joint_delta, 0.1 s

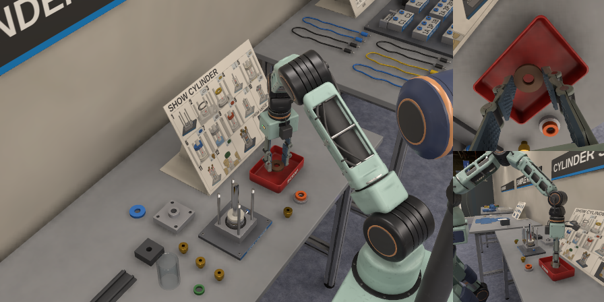R joints 17 51 -28 90 29 47 -24, 471 -327 50, -1 0 -100, -54 -84 1, 44. Torso joints 371. Camera -104 858 1289, 40 -62 -67, -85 -53 -1

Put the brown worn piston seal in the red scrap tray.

R504519506501513480491490
